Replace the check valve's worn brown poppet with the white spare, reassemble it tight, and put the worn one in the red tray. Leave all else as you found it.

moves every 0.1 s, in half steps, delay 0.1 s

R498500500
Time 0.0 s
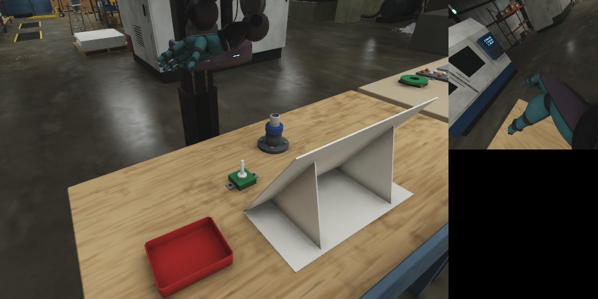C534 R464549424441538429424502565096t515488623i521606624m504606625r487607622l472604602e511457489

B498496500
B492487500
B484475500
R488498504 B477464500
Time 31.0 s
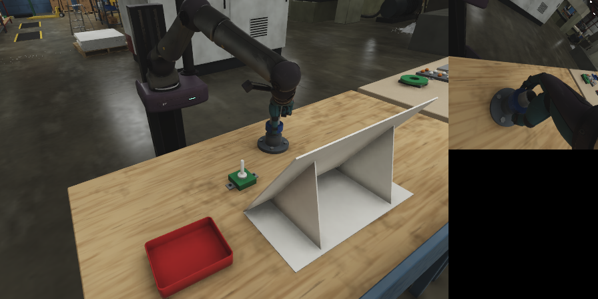C534 R536609444500600500524500597061t515508624i523584625m506584625r490541556l478541551e474524472

R496496501500634498500
R496498501500634498500r500501504l500500502
R494498501500634498500l500500502
R496498499500634498500e479438586
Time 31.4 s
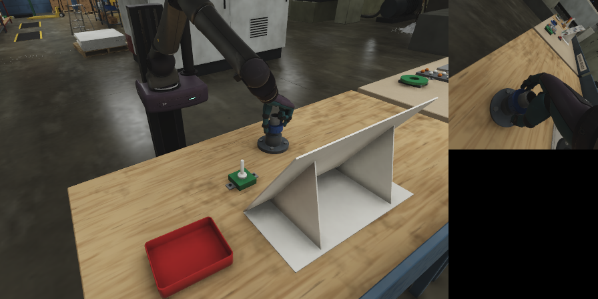C534 R536609444500600500585500553065t515507624i524587625m506586625r490540562l479539556e464510481

R496498501500634498500r500500502l500500502
R496498501500632500500
R494498501500618500500r500499501
R496496501498604498500
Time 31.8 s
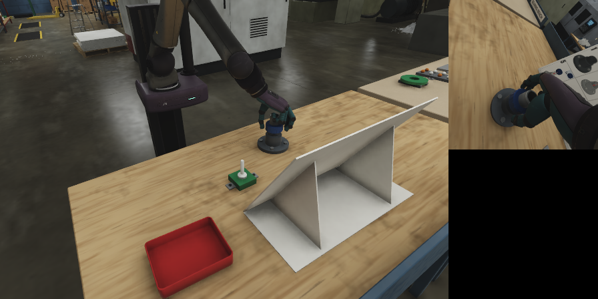C534 R536609444499600501598501478065t515507624i524587625m506586625r490541565l478539559e463501496

R498496500498592498500l501500501e576510624
R500496500498586498500e590530636
R502496500498586500500e604554648
R502494500498586500500
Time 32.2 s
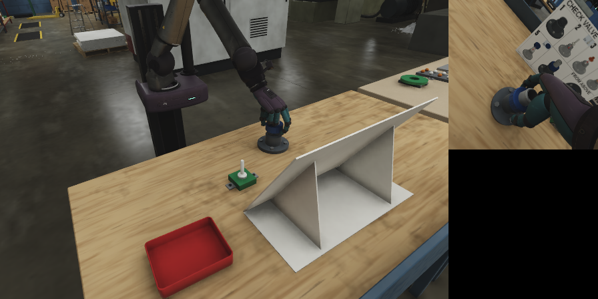C534 R535610444500600501570501428065t515507624i524587625m506586625r490540566l479539560e473501516

R502492500496598501500
R500490502496614501500
R505490503496626501500
R505490503496630501500
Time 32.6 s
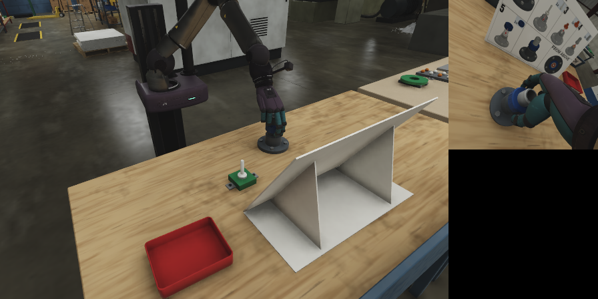C534 R535610444501600502520502402065t515507624i524587625m506586625r490540566l479539560e493518541

R503494504498632502500
R498496502498634502500
R498498502501634504500e554600419
R496500503501632504500t500504500i500496500m500496500
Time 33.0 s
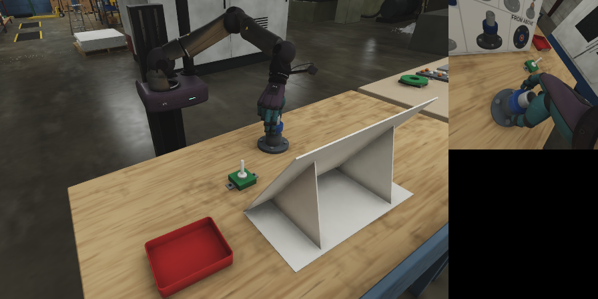C534 R536609444502600500447501415065t515507624i524587625m506586625r490540566l479539560e508544547

R496500503501598504500t500513500i500488500m500488500
R494500503500556502500i500488500m500488500
R497498505502520502500t500506500i500489500m500489500
Ri499501500m500499499l500500499
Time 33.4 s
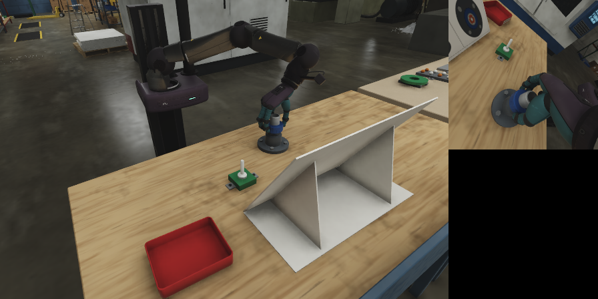C534 R536609443501600499408500461053t515512625i524579626m506580626r490540566l479539560e513553533

R499500504502498500500t501511499i499499499m500497498r500500497l500500498
R499500504500494500500t501517498i498497499m500496498l501500497
R498498502500462500500t500515498m500494498r500500497
R496498503500422500500t500516498i499492499m500491498r500500497l501500497e484476577
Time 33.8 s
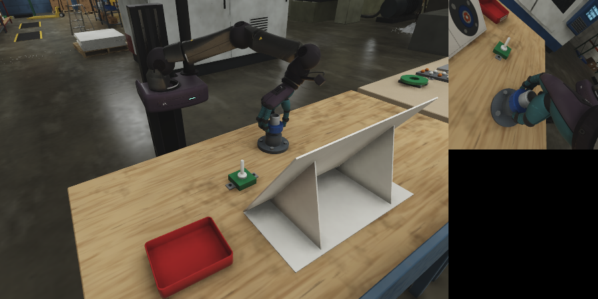C534 R536609444501600500408500462052t516513624i524580625m506580625r490540564l479539558e513553532

R496498503500388500500t499515498r500500497
R496496503498372500500r500500497l500500498
R496496503498368502500r500500497l500500498
R496498503496366501500
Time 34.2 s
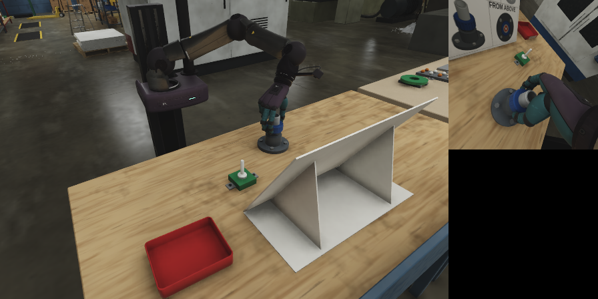C534 R536609444501600501440501420052t516513624i524579625m506580625r490540560l479539555e509546546

R494498501498366500500r500501497l500501498
R494500501498368500500
R494500501498380500500
R496498501496394499500t497516498r499501499l500501499e375366350
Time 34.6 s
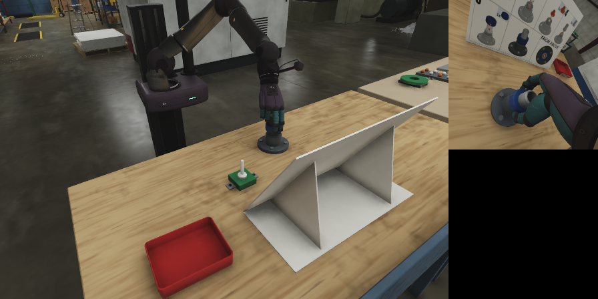C534 R536609444500600502514502401052t517513624i524579625m506579625r490541557l479540552e495521544

R496498503498406498500e381404349
R496498503498410498500e392436355
R496498501498412498500i500493500r500502499l500501499e406460367
R496496501498412498500
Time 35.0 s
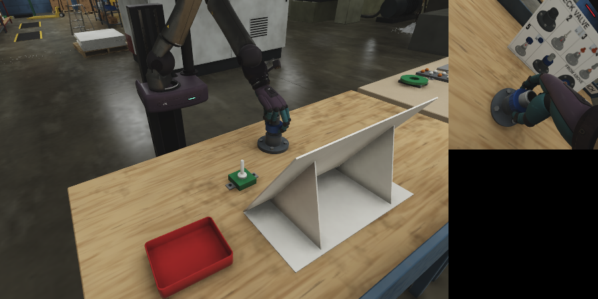C534 R536609444499600501566501425052t516513624i524579625m507579625r490541557l478541552e476502519

R496496499500404498500
R496496499500388498500
R498496498502376498500
R498496498502368498500
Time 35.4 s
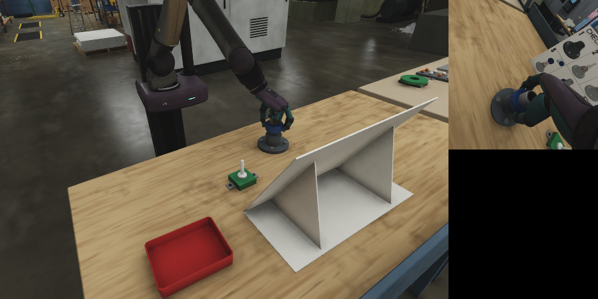C534 R536609445499600500596501472052t515513624i524580625m507580625r490543556l478542551e464500499

R497496496502366498500
R495496497502366498500
R495498497502366498500e540578421
R497498496502366500500
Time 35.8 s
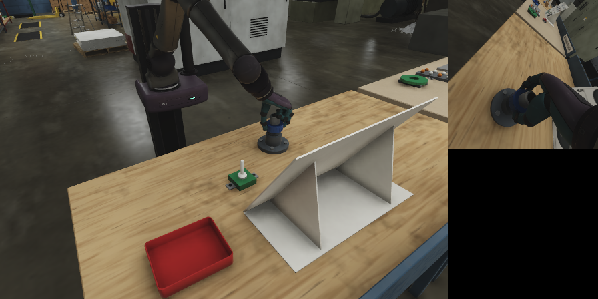C534 R536609444500600499589501547052t515512624i524579625m507579625r490543556l478542551e464508483

R498498498500366500500
R498498498500368500500
R498498498500394500500
R498498498502436502500
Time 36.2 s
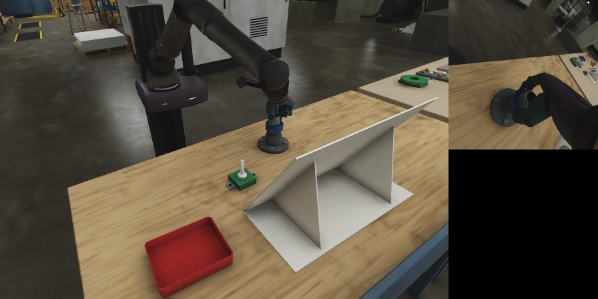C534 R536609444501600499530501595052t516512624i525579626m507579625r490543556l478542551e472522473

hold
hold
R498498498500498500500
hold
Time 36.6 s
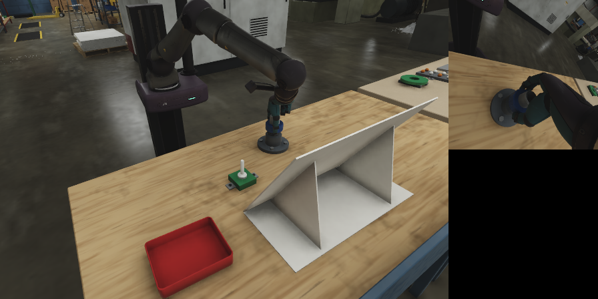C534 R536609444500600500503500600052t516513624i525579626m507579625r490543556l478542551e477528471

Rt499511499i499495499m499495499
Rt500503500i500499500m500498500
R498498500500502500500t500499500i500501500m500501500
Rt500496500i500503500m500503500
R498498500500514500500t499495500i500506500m500505500
R498498500500550500500t499494500i499506500m500506500r500499502l500499501
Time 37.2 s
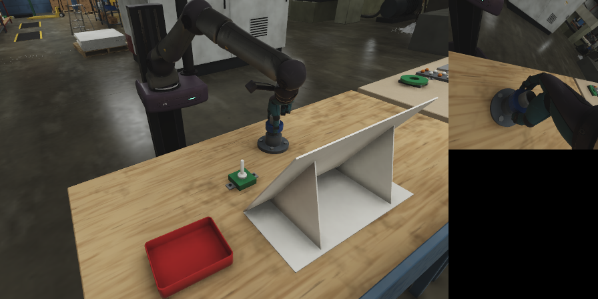C534 R536609444500600500503500600057t516510624i525582625m507582625r490543556l478542551e477528471

R496498501500590500500t499497500m500504500r500498506l501498505e456442519
R496496501500618498500t499500500i499501500r500498504l500498504
R496496501500630498500r500497504l501499506
R496496501500634498500t500501500r500499505
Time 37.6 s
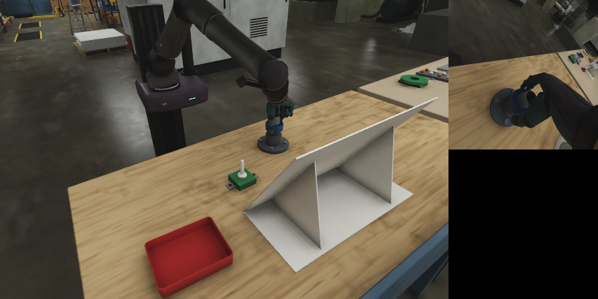C534 R536609444500600500551500586065t515507625i524587626m507587625r490541560l478540555e471520474

R496498499500634498500l501500504e459422571
R496498499500634498500
R496498501500634498500r500500502
R494498501500634500500r500500501
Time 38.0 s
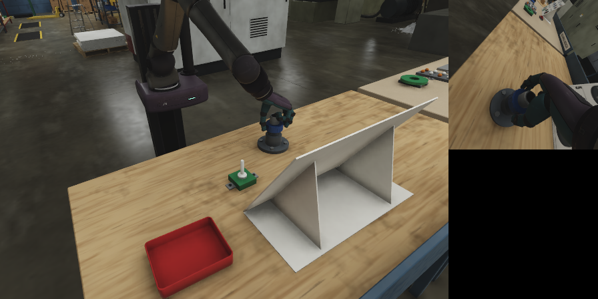C534 R536609444500600500597500524065t515507624i524586626m507587625r490540565l479539559e463506485

R494498501500630500500
R496498501500616498500
R498498500498600498500
R500496500498590498500e579514625
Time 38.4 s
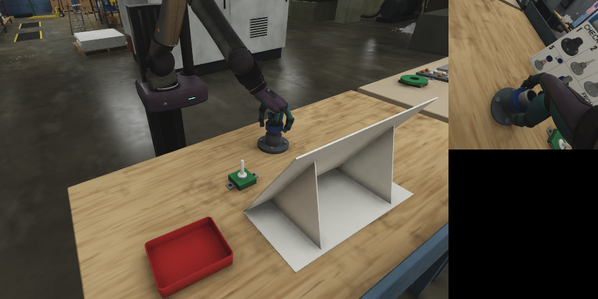C534 R535609444500600501588501453065t515507624i524586626m507587625r490540566l479539559e464499501

R500496502498586500500e595532639
R500496502498586500500
R500494502496588501500
R502492500496600501500
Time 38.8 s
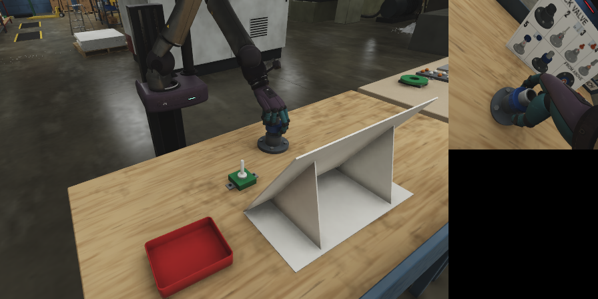C534 R535610444500600502553502416065t515507624i524586626m507587625r490540566l479539559e478503522

R502490502496614501500e623664653
R505490503496624501500e611680612
R503492504496630503500e594672558
R501494504498634502500e579650502
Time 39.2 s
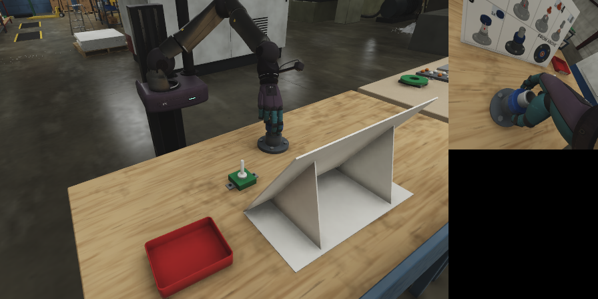C534 R536609444501600501490501400065t515507624i524586626m507587625r490540566l479539559e498526547

R500498502498634502500
R498500502500634502500
R496500503501630504500t500504500i500496500m500495500
R497500505501594504500t500512500i500489500m500488500
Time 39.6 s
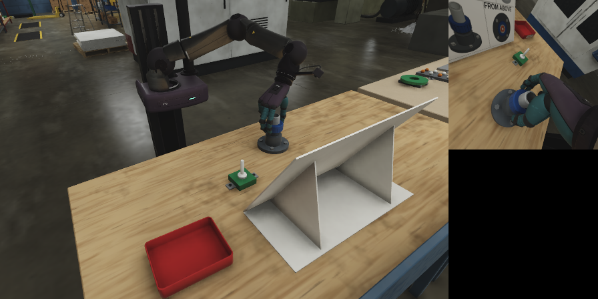C534 R536608444502600499423501436064t515507624i524586626m507587625r490540566l479539559e510548543

Ri500489500m500488500
R497498505t500501500i500489500
Rt501504500i500501500m500498499
R499498504502498500500t501511499i499499499m499496498r500500497l500500498
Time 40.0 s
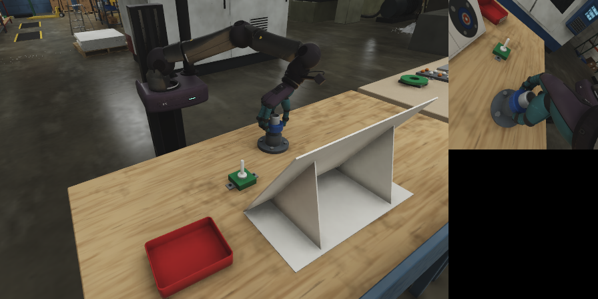C534 R536608444500600499407500463053t515511625i524578626m507579626r490540566l479539559e513553532

R499498504502492500500t501517498i499498499m499495498
R498498502502456500500t501515498i499495499r500500497l501500497e495494543
R496498503500416500500t500515498i499492499m500491498r500500497
R496496503498384500500i499491499r500500497l501501498
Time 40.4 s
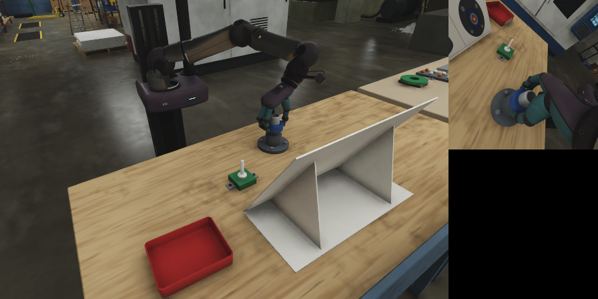C534 R536609444501600500413501451052t516514624i524580625m506580625r490540563l479540557e512552534

R496496503498370500500r500500497l500500498
R496498501498364500500r500500497l500500498
R496498501498362500500
R494500501498364500500t499515498i499492499r500501498l500501498
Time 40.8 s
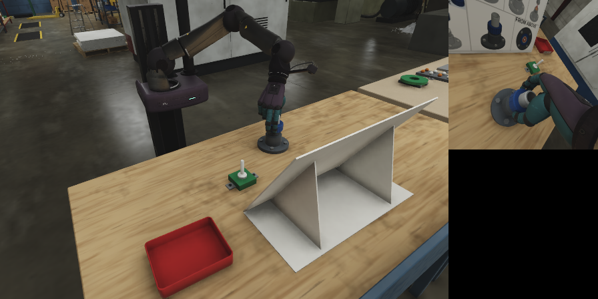C534 R536609444501600501470501405051t516513624i524579625m506579625r490540559l479540554e506540548

R494500501498368500500
R494500501496380501500
R496498503496396499500t497516498i499493500r499501498l500501498e377376349
R496498503498406498500e385414352
